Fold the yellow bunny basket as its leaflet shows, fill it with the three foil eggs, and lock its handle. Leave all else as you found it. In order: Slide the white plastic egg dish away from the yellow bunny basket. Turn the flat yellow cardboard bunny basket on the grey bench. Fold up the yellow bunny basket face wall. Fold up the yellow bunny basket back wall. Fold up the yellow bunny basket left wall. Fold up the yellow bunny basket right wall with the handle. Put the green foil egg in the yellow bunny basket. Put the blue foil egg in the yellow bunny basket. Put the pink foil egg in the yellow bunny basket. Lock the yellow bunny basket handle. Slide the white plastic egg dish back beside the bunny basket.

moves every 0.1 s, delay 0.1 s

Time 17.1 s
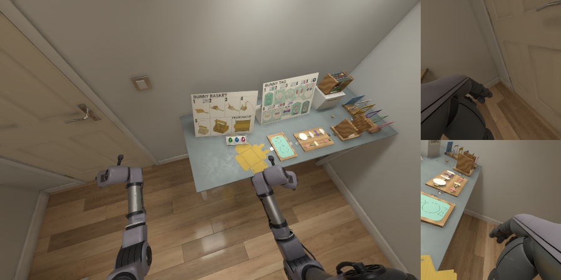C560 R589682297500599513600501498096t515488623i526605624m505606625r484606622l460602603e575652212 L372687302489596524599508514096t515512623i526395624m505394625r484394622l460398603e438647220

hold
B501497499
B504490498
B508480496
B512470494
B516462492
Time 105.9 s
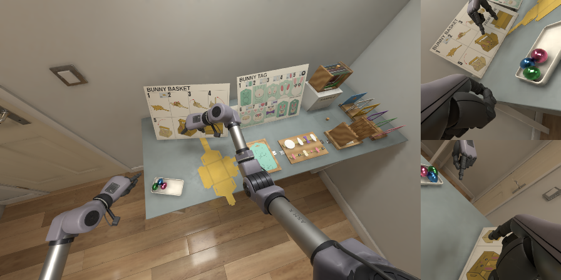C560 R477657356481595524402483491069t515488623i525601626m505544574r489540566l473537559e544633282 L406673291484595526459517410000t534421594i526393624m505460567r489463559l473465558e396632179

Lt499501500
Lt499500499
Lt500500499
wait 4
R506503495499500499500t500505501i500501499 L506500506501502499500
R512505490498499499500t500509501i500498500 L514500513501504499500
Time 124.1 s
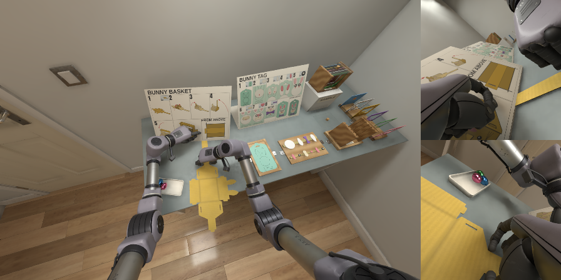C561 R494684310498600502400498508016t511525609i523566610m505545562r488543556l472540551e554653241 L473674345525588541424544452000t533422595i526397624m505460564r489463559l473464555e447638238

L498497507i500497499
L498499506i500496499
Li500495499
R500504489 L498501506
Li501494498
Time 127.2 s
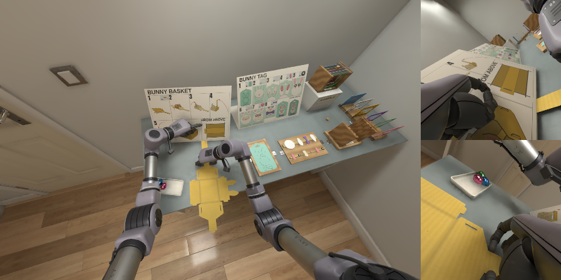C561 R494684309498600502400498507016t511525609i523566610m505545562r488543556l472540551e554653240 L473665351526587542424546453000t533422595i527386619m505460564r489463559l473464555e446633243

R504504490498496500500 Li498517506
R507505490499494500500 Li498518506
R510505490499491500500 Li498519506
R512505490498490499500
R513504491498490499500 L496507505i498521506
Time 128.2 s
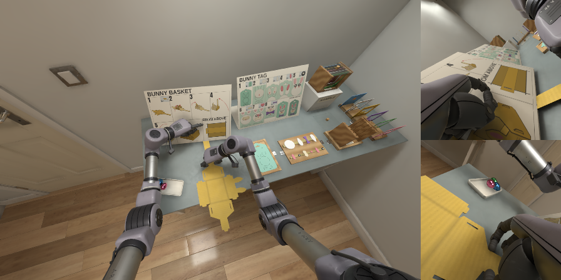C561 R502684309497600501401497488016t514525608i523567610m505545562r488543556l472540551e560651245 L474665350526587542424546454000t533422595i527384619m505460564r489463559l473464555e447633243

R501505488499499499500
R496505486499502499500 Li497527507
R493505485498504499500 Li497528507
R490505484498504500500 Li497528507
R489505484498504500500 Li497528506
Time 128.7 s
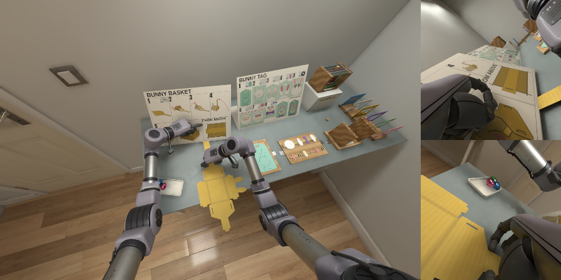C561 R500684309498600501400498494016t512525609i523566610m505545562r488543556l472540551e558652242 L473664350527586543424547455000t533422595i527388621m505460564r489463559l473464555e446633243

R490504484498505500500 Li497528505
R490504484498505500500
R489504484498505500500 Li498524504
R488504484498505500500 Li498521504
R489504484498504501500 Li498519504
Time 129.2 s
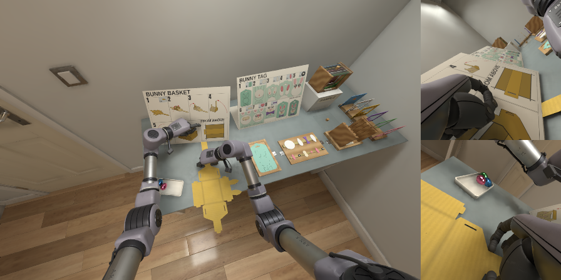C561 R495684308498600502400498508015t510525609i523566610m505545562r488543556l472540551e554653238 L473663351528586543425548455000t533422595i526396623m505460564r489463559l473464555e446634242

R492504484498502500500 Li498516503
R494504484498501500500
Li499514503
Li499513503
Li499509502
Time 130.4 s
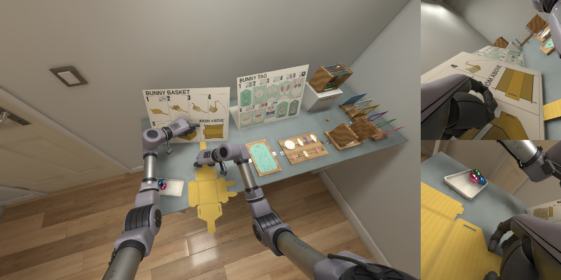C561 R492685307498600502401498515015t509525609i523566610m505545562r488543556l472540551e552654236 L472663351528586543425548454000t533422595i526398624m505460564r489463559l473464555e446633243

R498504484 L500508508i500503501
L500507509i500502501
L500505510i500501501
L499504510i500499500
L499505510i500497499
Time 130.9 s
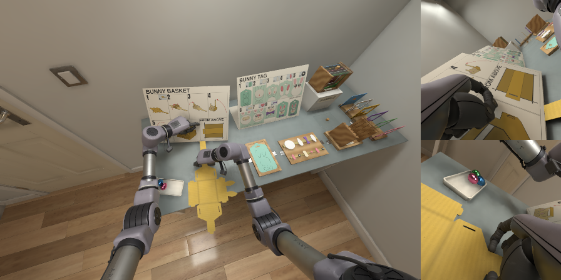C561 R492684308498600502401498515015t509525609i523566610m505545562r488543556l472540551e552654237 L472661352527586543425547454000t533422595i525399625m505460564r489463559l473464555e446632245

L500504510i500496499
L499501512i501494498
L499501511i501494498
R502510484498496500500 L498500512i501492498
R504509485498494500500 L499501510i501491497
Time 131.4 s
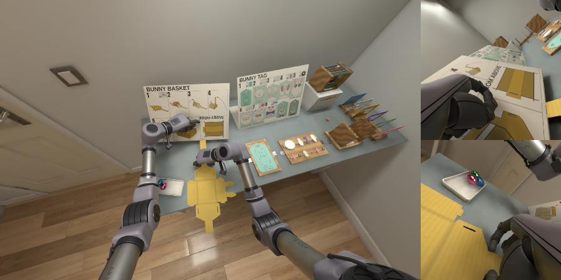C561 R492683307497600502401497515014t511526607i523566610m505545562r488543556l472540551e552654236 L472658354527587542424546454000t533422595i526396623m505460564r489463559l473464555e445629247

R507506492500493500500t504513496i499487494 L501501507i501493498
R510499502501492500500t502508499i499493500 L501496506i500497499
R510499504500493500500t502508499i499492498
Rt502511496i499489495
Rt500494504i500504504m500499512r500497510l501497508
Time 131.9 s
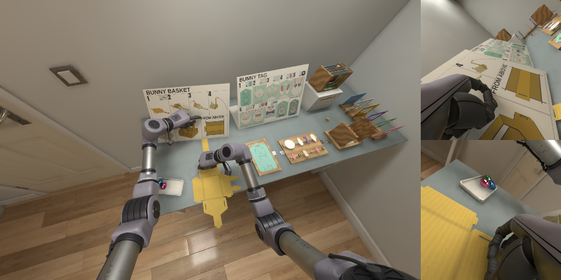C561 R496685304497600500400497503000t515541605i521551606m505545562r488543556l472540551e555654238 L472658357522589541426543448000t533422595i527387621m505460564r489463559l473464555e446627249

Rt500497504i500500504 Li500501500
Rt500501503i500500503
L500500500i500502501
Rt500504501 Li500503501
R500500500t501506497i499493496m500500499r500500499l500500499
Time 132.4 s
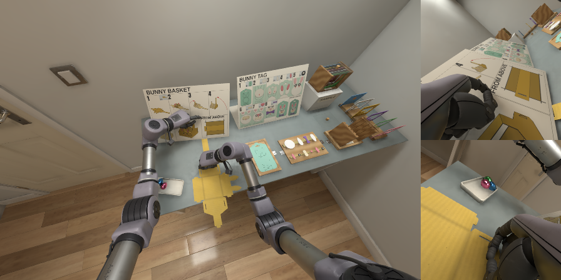C560 R496684316497600500400497504000t515541608i521551610m505544574r489540566l473537559e556653249 L473657369522589541426542448000t533422595i527389621m505460564r489463559l473464555e446627260

Rt502513492i499486490m500500497r500500497l500500498 Li500503501
Rt504519487i499481485l500500497
Rm500500497r500500497
Ri499484487m500500497r500500497l500500498
Rt505510496i499492495m500500497l500500498
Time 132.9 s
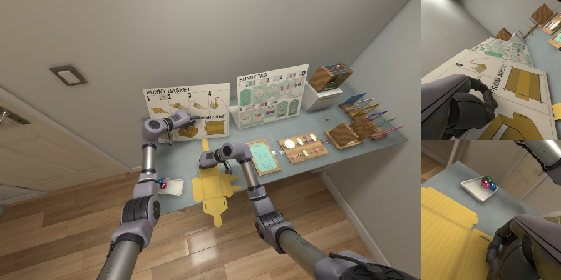C560 R496684316498600500400498504000t512545605i521546607m505544570r489540561l473537556e556653249 L473657369522589541426542448000t533422595i526390621m505460564r489463559l473464555e446627260

Rt505505499i500496498m500500497r500500497l500500498
Rt503494504i501506503m500500497r500501498l500501498
Rt503495503i501506503m500500501r500501501l500501501 Li500501500
Rm500500504r500500504l500500503
Rt502500500i500500499
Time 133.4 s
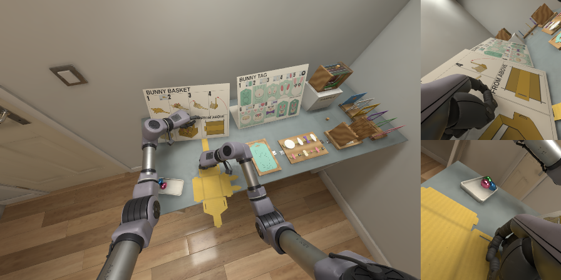C560 R496684316498600500400498504000t512543607i521550609m505544569r489541561l473538555e556653249 L473657369522589541426542448000t533422595i526391621m505460564r489463559l473464555e446627260

Rm500500501r500500501l500500501
Rm500500499l500501499
R500499500t502497500i500503500l500500499 L500500499
R500498500t501486502i501514502m500500502r500500502l500500501 L500499498
R500496500t499476502i502524502m500500504r500499504l500499503 L500500497i500499500
R500495500t501478502i502522501m500500504l500500503 L500502495
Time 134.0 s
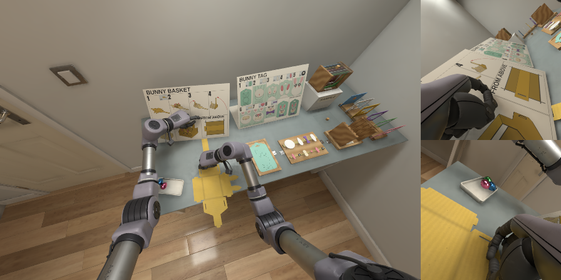C560 R496684316498600500400498504001t513535608i522559610m505544571r489541563l473538557e556653249 L473657368522589541426542448000t533422595i526391621m505460564r489463559l473464555e446628260

R500495501t501485501i501513499l500500502 L500506493
R500496503t502494499l500500501 L500512491
R500497505 L499517490
R501499507t501500499 L499518490
R501500508500499500500i500499500 L499518490
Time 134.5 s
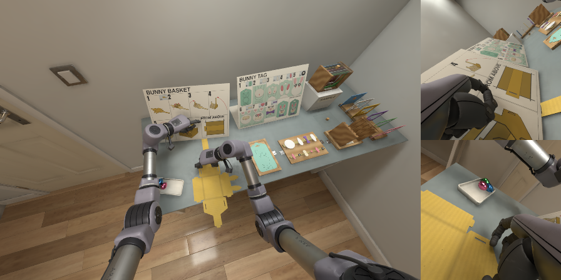C560 R496681317497600500400497504028t514517608i524576610m505544574r489540566l473538559e556652252 L472663364522589541426542448000t533422595i526390621m505460564r489463559l473464555e447633255

R501500508 L499518489
R500499508t501501500 L499518489
R500500507i500499500 L499518489
R501500507 L499516491
R501499508 L499515493
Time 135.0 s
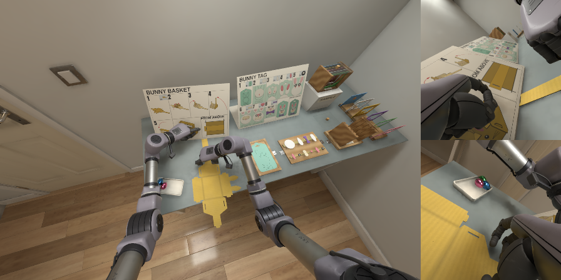C560 R497681322498600500400498503027t515517608i523575610m505544574r489540566l473538559e556651256 L472673358522589541426542448000t533422595i526390621m505460564r489463559l473464555e448638249

R500499508 L499510497
R500500508 L499506500
R500500507501499500500 L500503502
R500500505 L500502502
R500500503
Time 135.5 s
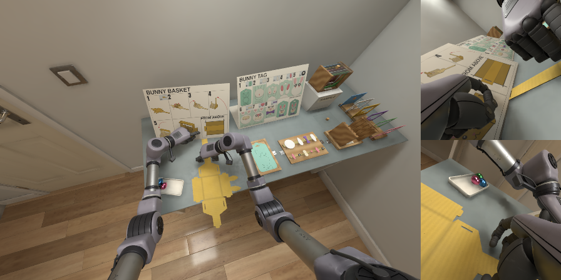C560 R497681325497600500400497502027t516518608i523575610m505544574r489540566l473538559e556650259 L471677357522589541426542448000t533422595i526390621m505460564r489463559l473464555e447638249

hold
hold
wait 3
R500500499500501500500
R500504498500504501500
R499508497500506501500
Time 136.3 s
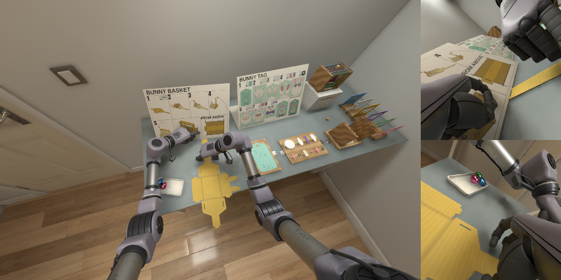C560 R497681326497600501400497503027t516518608i523575610m505544574r489540566l473538559e556650259 L471677357522589541426542448000t533422595i526390621m505460564r489463559l473464555e447638249

R500510497500504501500
R500508499500502500500
R500505500500501500500
hold
hold
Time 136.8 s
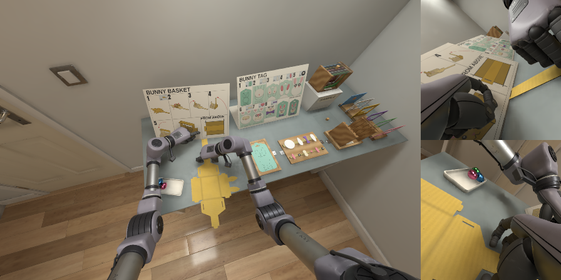C560 R497685325496600501400496509027t516517608i523575610m505544574r489540566l473538559e556651256 L471677357522589541426542448000t533422595i526390621m505460564r489463559l473464555e447638249

hold
Rt499501501 L500500500
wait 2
Rt499502501i500499500 L500500500
Rt499506501i499495500
hold
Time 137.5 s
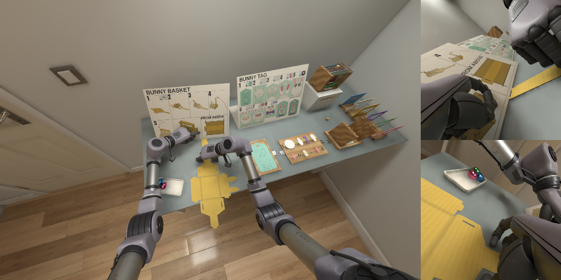C560 R497685325497600501400497509025t516519608i523573610m505544574r489540566l473538559e556651256 L471677357522589541426542448000t533422595i526390621m505460564r489463559l473464555e447638249

Rt500505501i500495500
Ri499495500
Ri499495500
Rt500502500i500501500
Rt500503500
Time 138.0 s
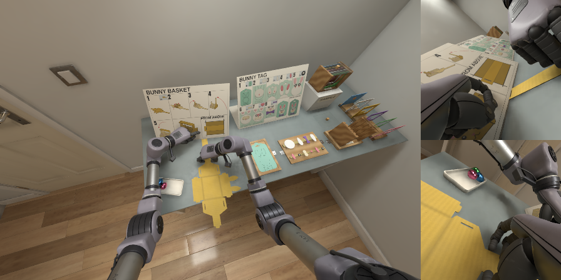C560 R497685325497600501400497509017t515523608i523567610m505544574r489540566l473538559e556651256 L471677357522589541426542448000t533422595i526390621m505460564r489463559l473464555e447638249

Rt500504501
Rt500504501
hold
Rt500503500
Rt500498500i500499499
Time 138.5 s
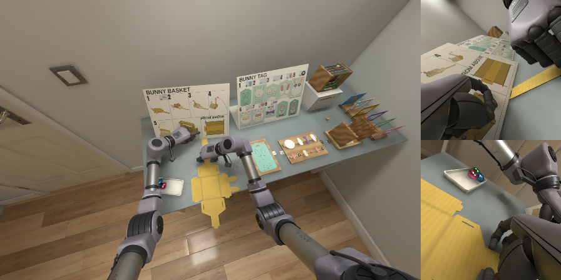C560 R497685325497600501400496509015t515526608i523570610m505544574r489540566l473538559e556651256 L471677357522589541426542448000t533422595i526390621m505460564r489463559l473464555e447638249

Rt501505498i500492497m500500499r500500499l500500499
Rt502513495i499485493m500500497r500500497l500500497
Rt503520492i499481490
Rm500500497r500500497l500500498
Ri499480490m500500497r500500497l500500498
Rm500500497l500500498
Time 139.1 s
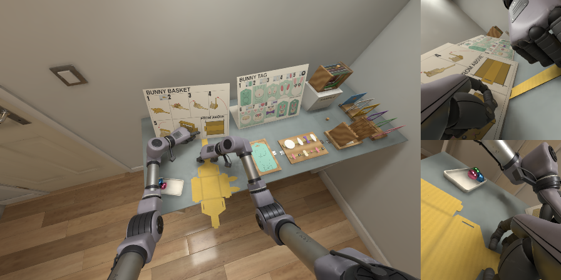C560 R497685325496600501400496509016t515526607i523569609m505544571r489540563l473538556e556651256 L471677357522589541426542448000t533422595i526390621m505460564r489463559l473464555e447638249

Rm500500497r500500497l500500498
hold
Rm500500497r500501497l500501498
hold
Rm500500497r500501498l500501498
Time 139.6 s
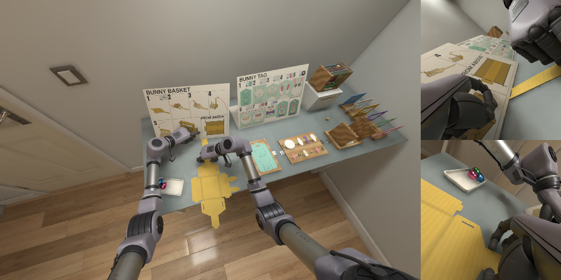C560 R497685325496600501400496509016t515526608i523568610m505544566r488540558l473538553e556651256 L471677357522589541426542448000t533422595i526390621m505460564r489463559l473464555e447638249

hold
hold
Rm500501499r500502499l500501499
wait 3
R503502500500498500500
R506502500500495500500
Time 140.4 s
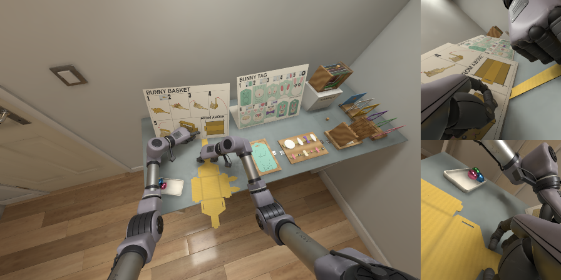C560 R497685325496600501400496509016t515526608i523568610m505545563r488543556l472540551e556651256 L471677357522589541426542448000t533422595i526390621m505460564r489463559l473464555e447638249

R510502500500493500500
R513502500500492500500
R514502501500491500500
R513502501499490500500
R513502502499490499500
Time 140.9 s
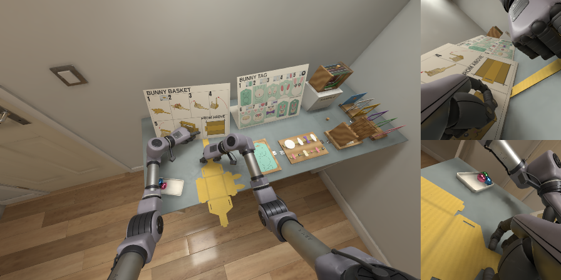C561 R501685314496600500400496494016t516526608i523569610m505545563r488543556l472540551e560650249 L471677346522589541426542448000t533422595i527389621m505460564r489463559l473464555e447638238

R514502502500491500500
R513502502500491500500
R513502502500491500500
R511502501500493500500
R510502500500495499500 Li500502500
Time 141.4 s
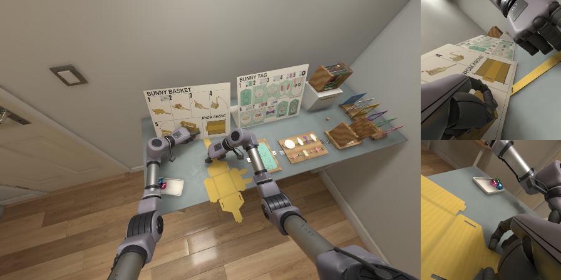C560 R508685327496600500403496478015t516526608i523569610m505545563r488543556l472540551e563647265 L471677357522589541426542448000t533422595i527389621m505460564r489463559l473464555e447638249

R508502499500495499500
R507502498500496500500 Li500502501
R507502496 Li500503501
R506502495499498499500
R504502496 Li500502501
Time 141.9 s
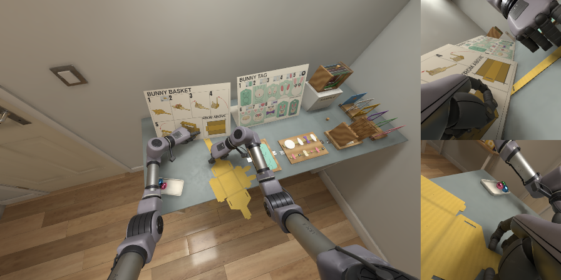C561 R511685315496600500404496472015t514526608i523569610m505545563r488543556l472540551e565647254 L471677346522589541426543448000t533422595i526390621m505460564r489463559l473464555e447638238

R503502497500499500500 Li500502501
hold
hold
hold
hold
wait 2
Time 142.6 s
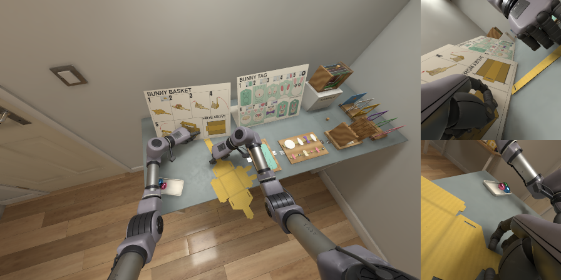C561 R511685315496600500404496471015t514526608i523569610m505545563r488543556l472540551e565647254 L471677346522588541426543448000t533422595i526390621m505460564r489463559l473464555e447638238

R501502496
R501502494
R500502491
R499502490 Li500501501
R499502489
R499502489
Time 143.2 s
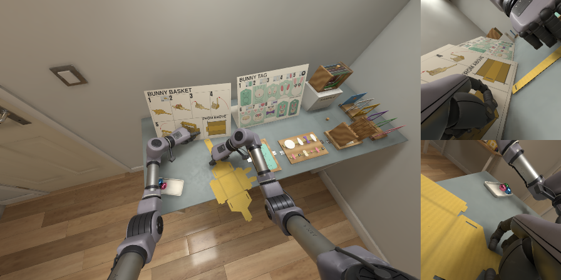C561 R511685312496600500404497471015t512527608i523568610m505545563r488543556l472540551e565648252 L471677345523588541425543449000t533422595i526390622m505460564r489463559l473464555e447638238

R500502490
R500502491
R500502494 Li500500501
Rt507520492l500501500 Li500499500
Li500503501
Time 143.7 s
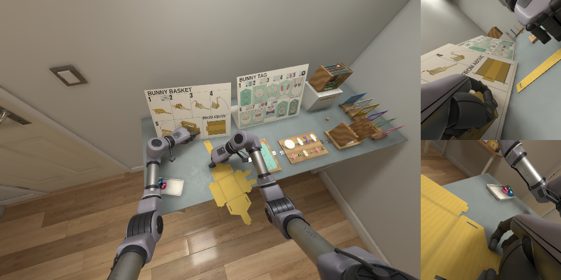C560 R511685321496600500404496471015t512526608i523568610m505545563r488543556l472540551e566649261 L471677357522589541426542448000t533422595i527389622m505460564r489463559l473464555e447638249

R500502499 Li500502500
R499502499 L500500499i500499498
R496502498499498500500 L500498496
R492502497499496500500 L500493492i500498497
R485502496500494500500 L498487487
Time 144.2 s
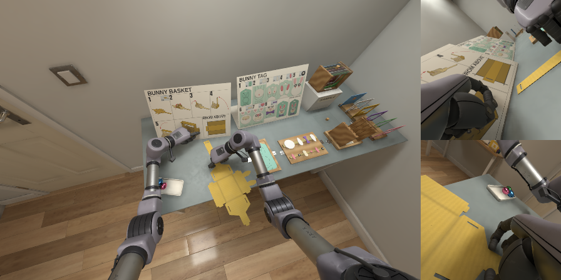C561 R509685309497600499405497468015t513526608i523568610m505545563r488543556l472541551e563649250 L471676344522589541426542448000t533422595i526391621m505460564r489463559l473464555e447640236

R480501495500492500500 L494483483i500499500
R477501496500490500500 L486480480
R477501498500490500500 L478479480
R477501500500490500500 L473477480
R477501501500490501500 L471478480
